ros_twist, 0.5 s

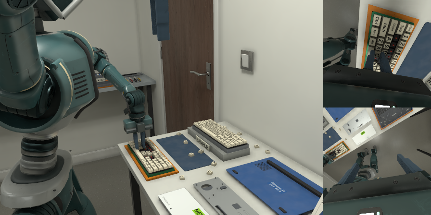R 330 -254 552, 0 0 -100, 0 -100 0, 110. L 268 321 43, 0 0 -100, 96 27 0, 17. Base. Camera 276 -852 599, 8 94 -32, 99 -10 -6

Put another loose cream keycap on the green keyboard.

right_twist: {linear: {x: 0.000, y: 0.000, z: 0.000}, angular: {x: 0.00, y: 0.00, z: 0.00}}
right_gripper: {position: 0.110}
left_twist: {linear: {x: 0.000, y: 0.000, z: 0.002}, angular: {x: 0.00, y: 0.00, z: 0.00}}
left_gripper: {position: 0.032}
cmd_vel: {linear: {x: 0.000, y: 0.000}, angular: {z: 0.000}}
